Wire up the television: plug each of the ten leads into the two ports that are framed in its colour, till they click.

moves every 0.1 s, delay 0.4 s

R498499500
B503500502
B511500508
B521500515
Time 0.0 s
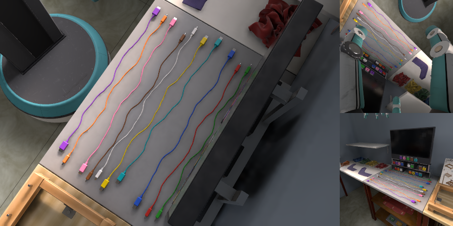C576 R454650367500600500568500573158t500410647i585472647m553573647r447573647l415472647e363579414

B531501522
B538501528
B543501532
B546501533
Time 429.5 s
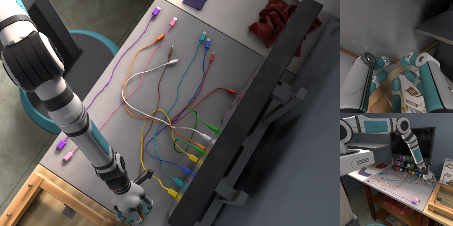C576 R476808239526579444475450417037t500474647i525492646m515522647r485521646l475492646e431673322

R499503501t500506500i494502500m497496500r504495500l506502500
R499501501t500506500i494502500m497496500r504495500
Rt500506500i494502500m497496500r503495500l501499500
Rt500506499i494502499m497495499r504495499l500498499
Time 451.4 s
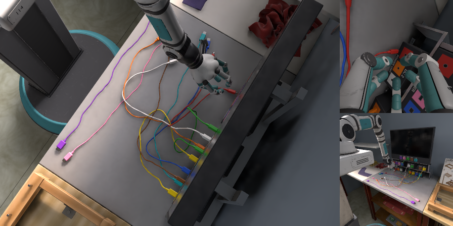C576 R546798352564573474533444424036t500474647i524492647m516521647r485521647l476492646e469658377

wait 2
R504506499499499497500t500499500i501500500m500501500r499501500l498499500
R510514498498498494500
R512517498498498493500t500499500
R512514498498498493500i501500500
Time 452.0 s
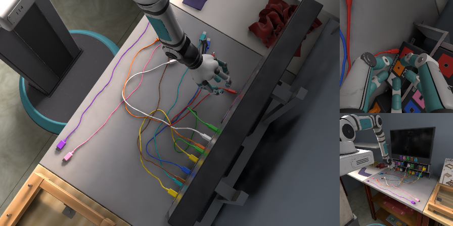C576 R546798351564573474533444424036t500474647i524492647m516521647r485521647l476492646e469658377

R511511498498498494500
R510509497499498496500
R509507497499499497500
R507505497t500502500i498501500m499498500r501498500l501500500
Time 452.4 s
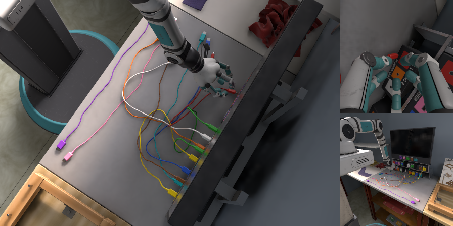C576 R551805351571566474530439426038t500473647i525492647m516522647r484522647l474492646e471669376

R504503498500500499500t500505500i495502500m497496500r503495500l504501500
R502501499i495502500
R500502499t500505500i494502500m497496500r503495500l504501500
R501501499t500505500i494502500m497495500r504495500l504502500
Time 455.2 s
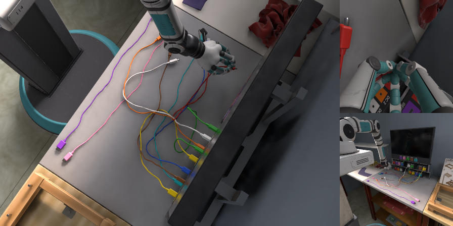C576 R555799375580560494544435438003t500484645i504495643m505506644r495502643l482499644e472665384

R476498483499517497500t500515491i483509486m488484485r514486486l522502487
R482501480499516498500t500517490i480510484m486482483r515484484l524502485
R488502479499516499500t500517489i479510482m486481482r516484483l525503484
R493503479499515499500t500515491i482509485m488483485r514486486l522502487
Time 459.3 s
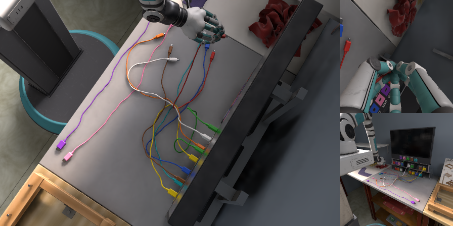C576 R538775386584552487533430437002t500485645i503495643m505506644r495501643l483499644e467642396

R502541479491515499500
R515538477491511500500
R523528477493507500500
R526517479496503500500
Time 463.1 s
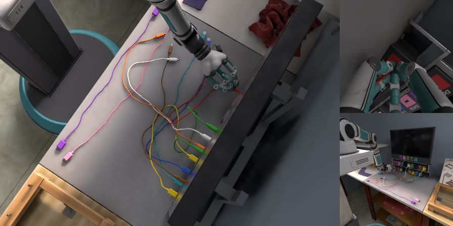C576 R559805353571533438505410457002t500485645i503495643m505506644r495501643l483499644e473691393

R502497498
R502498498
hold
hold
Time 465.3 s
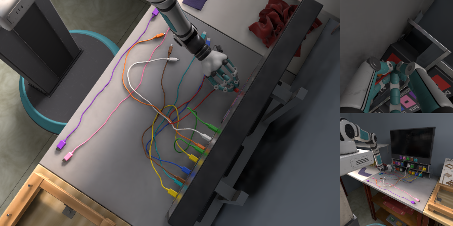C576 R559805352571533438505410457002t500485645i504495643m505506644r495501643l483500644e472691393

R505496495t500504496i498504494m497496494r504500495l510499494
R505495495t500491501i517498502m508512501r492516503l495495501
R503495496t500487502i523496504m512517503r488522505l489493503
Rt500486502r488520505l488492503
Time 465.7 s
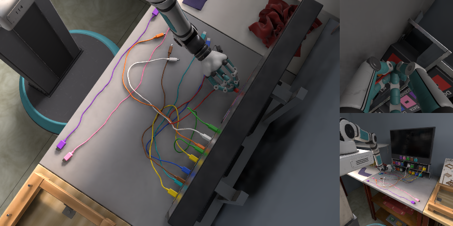C576 R559805352571533438505410457002t500485645i504495644m505506644r495501643l483500644e472691393

R499497499500500500500i512497502r493511502l492494502
R499496500t500498500m504506501l498497500
R500496500
R501497500m504506502l501500500
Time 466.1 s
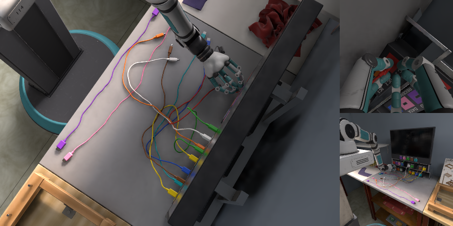C576 R561804351571533438505410457034t500473646i523492646m514519645r486519646l474494646e473690392

R500497499t500501500m501502501
R500496500m500500501
R500496500m499499500
hold
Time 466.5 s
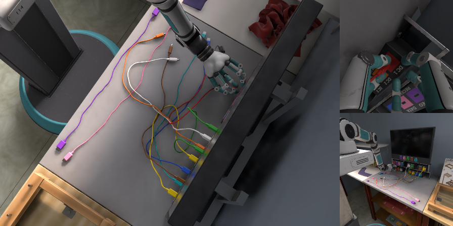C576 R561803351571533438505410457043t500470646i527491646m517524646r483523646l472491646e473690392

Rm501501500
R499498499
hold
Rm501502501
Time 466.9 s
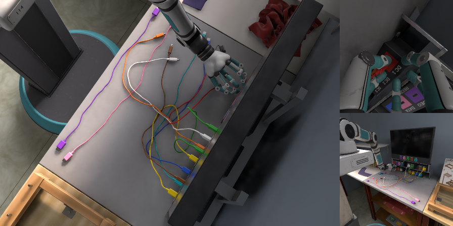C576 R562802351571533438505410457041t500471646i527491646m516522646r483523646l472491647e473689393

hold
R499498500m502503501
R496498501
R493498503m502503501
R491499504
R490499504m499500500
R490499504m499499500
R491499504t500501500i499500500m499498500r501499500l502501500
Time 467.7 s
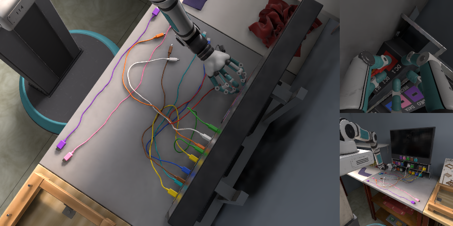C576 R560801352571533438505410457043t500471646i527491646m518524647r483523646l472491647e473688393

R494501501503498499500m499498499l502501499
R496502499505496498500t500505498i493502497m496494497r504494497l507502497
R496503498506497496500t500502500i498501500m498498500r501498500l503501500
R496504498505499495500t500504501i497501501m498498501r502497501l503501501
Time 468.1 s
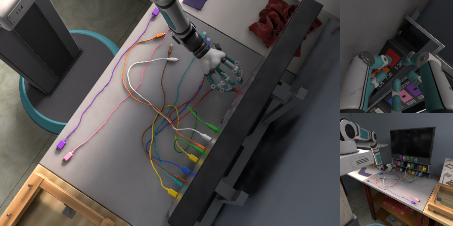C576 R557802353571533438505410457042t500471646i527491646m517524647r483523646l473491647e473686394

R496505499505499494500m499498501l502500501
R497504499505499494500t500504500i496501500m498497500r502497500l504501500
R497504499505499494500t500505500i495502500m497496500r503496500l504501500
R497504499504500495500t500505500i494502500m496495500r503496500l505502500
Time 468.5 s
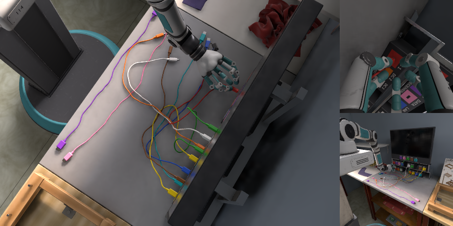C576 R556803353575534444502413451035t500475646i524492646m515521646r485520646l477493646e473686391

R497503499503500496500t500505500m497496500r503496500
R498501499502500498500t500505500i495502500m497496500r503496500l504501500
R498500499501500499500t500505500i495502500m497496500r503496500l505501500
Rt500502499i498501499m499498499r501498499l502500499
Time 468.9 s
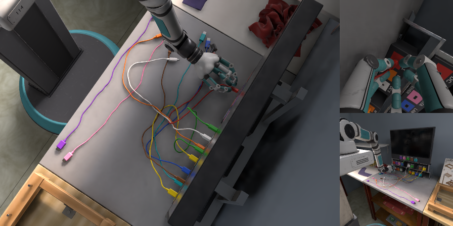C576 R555806353578531447496417444024t500480647i519494647m512517647r488516647l481494646e472689390

Rt500507497i492503496m495493496r505493496l509502496
Rt500511494i487504492m492489492r508489492l514504492
Rt500513493i485505491m491488491r509487491l517504490
Rt500507497i494502497m496495497r504495497l511501495
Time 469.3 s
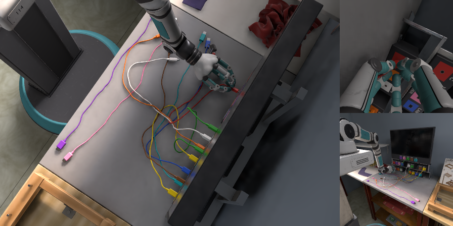C576 R554806353579531447494418443015t500484647i514495647m509512647r491512647l484496647e472690389

R500498500t500504498i497502499m498497499r502498499l508499497
R502498499
R504498499t500507496i494503496m496494496r504495496l511500494
R506497497t500508496i492503495m494492495r506493495l513501493
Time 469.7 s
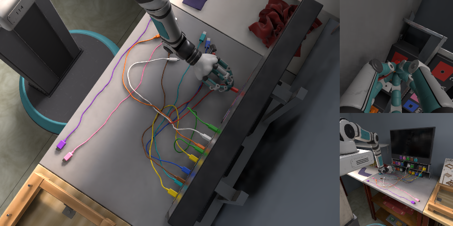C576 R554806353579531447494418443005t500488646i508496644m506508644r494507644l486499645e472690389

R507497496t500509495i490504494m493491494r506492494l515502492
R508497495t500510494i489504493m493490493r507491493l517502491
R510497494t500511493i488505491m492489491r508490492l518503490
R512496493
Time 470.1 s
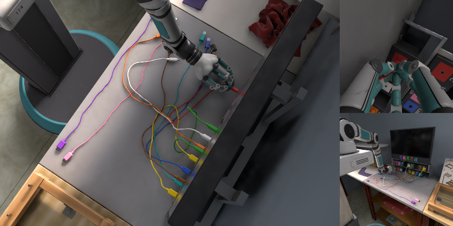C576 R555807353579531447494418443005t500488646i509496644m506508644r494507644l486498645e472690389

R514496493i488505492
R516495493
R518494492
R517495492
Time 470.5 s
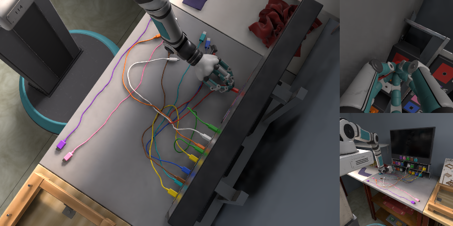C576 R555807352578532447495418443004t500488645i507496643m505507644r494506643l486498645e472691389

R500500499500500500500
hold
R501502498
hold
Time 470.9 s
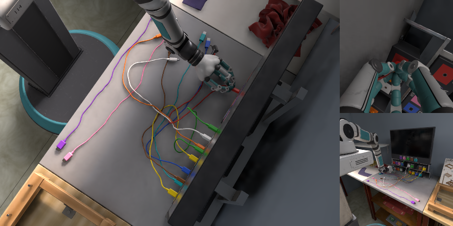C576 R556807352578533447495418443004t500488645i507496643m505507644r495506643l486498645e472691389

hold
hold
R500499498t500511494i489505492
R498498499501500501500t500506496i494503495m496495495r504495496l512501493
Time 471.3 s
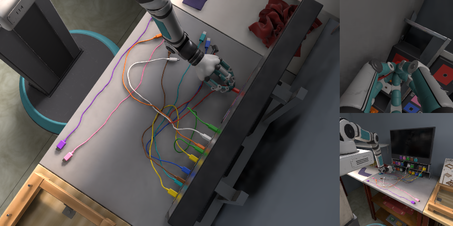C576 R556807352578533447495418443004t500488645i508496644m506507644r495506643l487499645e472691389

R496497501502500502500t500496499i506499500m503504500r497505500l500497498
R493495503502500503500t500488501i515496503m508512503r492513503l491494501
R489493505502500505500t500488501i515496503m508512503r491513503l490494501
R488490507503500506500l489495502
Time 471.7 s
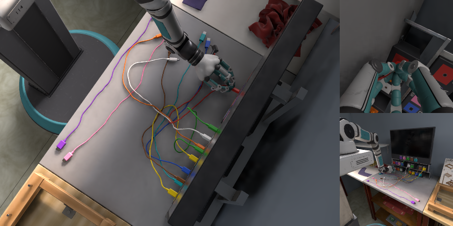C576 R556807352578533447496419442004t500488645i508496643m506507644r495506643l486498645e472690389

R486487509505500508500i505499501l492496502
R483482510507500510500r499502501l495497501
R482470511507498511500l498499500
R482462511507496512500l502501499
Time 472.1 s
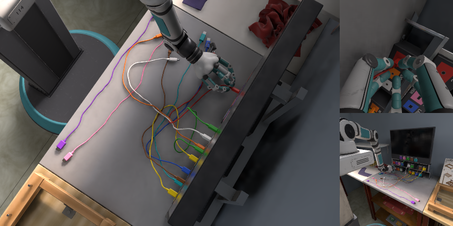C576 R552805354575540448501420439031t500475646i522492646m514519646r487519646l477493646e473682390

R484469511506491511500t500501500l503502500
R485483512505486508500
R487493511503483506500
R489495511502482504500t500498500i503499500m501502500r498502500l499499500
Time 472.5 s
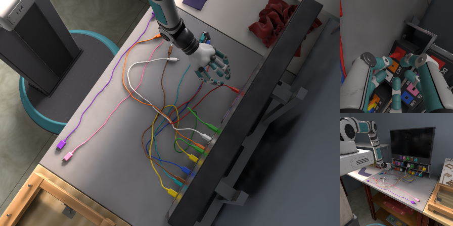C576 R545794359569557455515428432035t500474646i524492646m515520647r485521647l473491647e472660390

R491496510502482503500t500494500i506498500m504505500r496504500l495498500
R492497509502481502500m503504500r497504500
R492498509502481502500
R493497509502482502500
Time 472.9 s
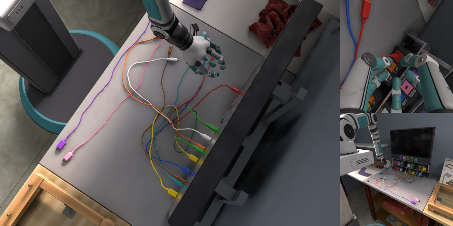C576 R540790365571566475538434435035t500475646i524492646m515521647r485521647l476492647e469650385

R494497509501482503500
R494498508501481503500
R494498508501481502500
R494499508501481503500
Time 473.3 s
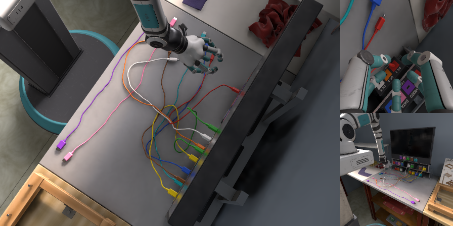C576 R537789370573569496557437447045t500469646i529490646m518524647r482525647l471490647e466647378

R495499508501481503500
R495499508500481503500
R494500509500481503500
R494500509500482503500
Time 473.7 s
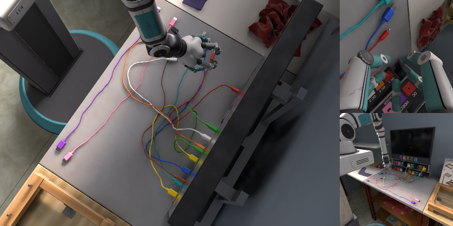C576 R535789374568572517572440464045t500469646i529490646m518525647r482525647l471490647e464646372

R494500509500482503500
R494500509500481502500
R494501509499481502500
R493501509499481503500
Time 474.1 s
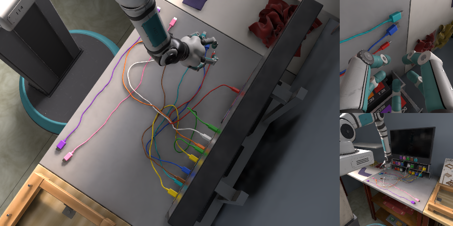C576 R532789378557575534582444486045t500469646i530490646m518525647r482525647l471490647e463646369

R493501510499481503500
R493503510499482502500
R493506509499483502500
R494509508498485502500
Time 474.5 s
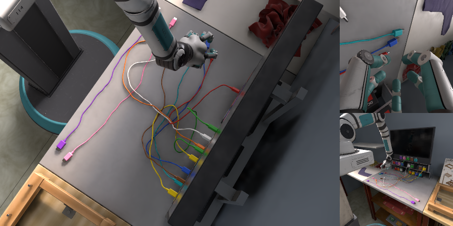C576 R530790383543577547584447510045t500469646i530490646m518525647r482525647l471490647e464648368

R495514506499489501500
R496516504499493500500
R497510502
R499502500500499500500
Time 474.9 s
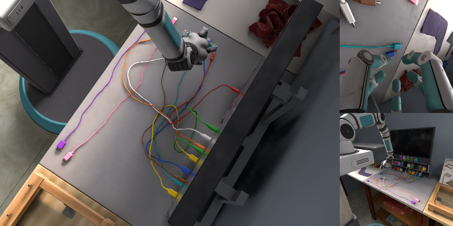C576 R527793387527579554581450532045t500469646i530490646m518525647r482525647l471490647e465652369

hold
hold
R500510505501501500500
R503520511
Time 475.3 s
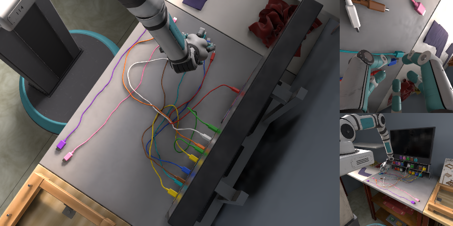C576 R526798388523580555578451538045t500469646i530490646m518525647r482525647l471490647e467657369

R504523514501501500500
R504519514
R504513513501501500500
R505507514
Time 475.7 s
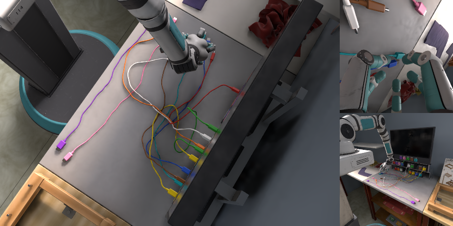C576 R527802390523579556579451537045t500469646i529490646m518525647r482525647l471490647e468662370

R505503515
R506500515
R506498514
R504499512t500501500i499500500m499499500r501498500l502501500
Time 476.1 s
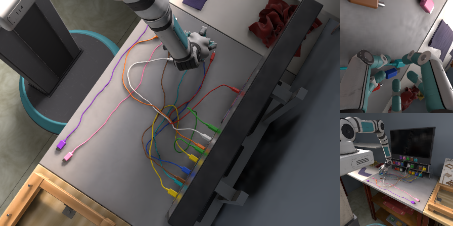C576 R530809396524579557580451535045t500469646i529490646m518525647r482525647l471490647e470668374

R502501507t500504500i496501500m497496500r503495500l506502500
R500502503t500508500i492502500m495493500r505493500l509503500
R499502500t500510500i490503500m494491500r506491500l511504499
R499502499t500503501i489504500m493490500r507491500l503501500
